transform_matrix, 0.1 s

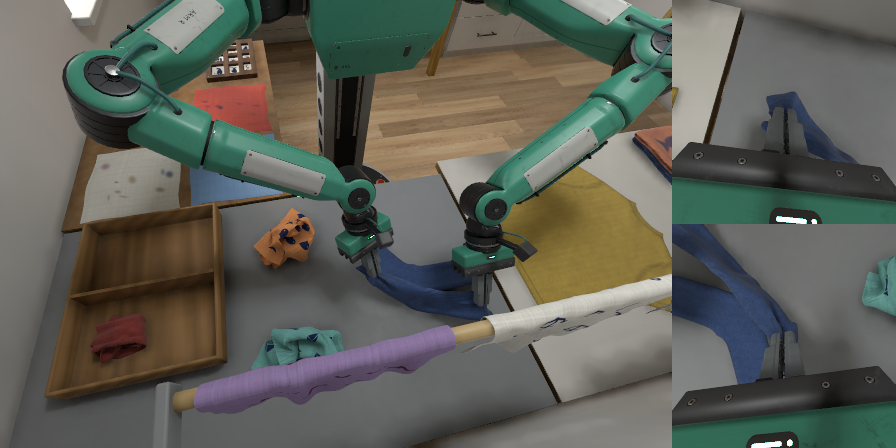R 583 -120 83, 43 19 -88, 41 -91 1, 4. L 697 83 85, 64 0 -77, 1 -100 1, 3. Base. Camera 826 -283 719, -50 15 -85, 24 97 3
right matrix: 0.802 0.412 0.432 0.583 0.368 -0.911 0.185 -0.120 0.470 0.010 -0.883 0.083; gripper: 0.004
left matrix: 0.768 0.007 0.641 0.697 0.010 -1.000 -0.002 0.083 0.641 0.008 -0.768 0.085; gripper: 0.003
base: 0.000 0.000 0.000

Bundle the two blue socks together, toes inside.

right matrix: 0.804 0.412 0.429 0.558 0.369 -0.911 0.185 -0.121 0.467 0.010 -0.884 0.084; gripper: 0.001
left matrix: 0.769 0.007 0.639 0.674 0.010 -1.000 -0.001 0.080 0.639 0.007 -0.769 0.085; gripper: 0.000
